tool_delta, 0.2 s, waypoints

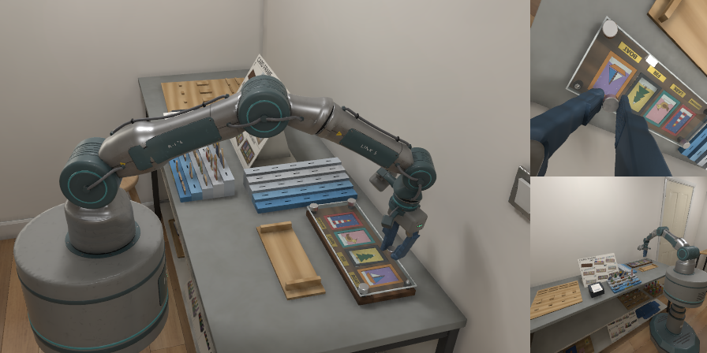R 336 876 1116, -9 99 13, -54 -16 83, 24. Base. Camera 974, 2 52 85, 100 -3 0

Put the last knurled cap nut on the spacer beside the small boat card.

R495453506501500498496 B500500500
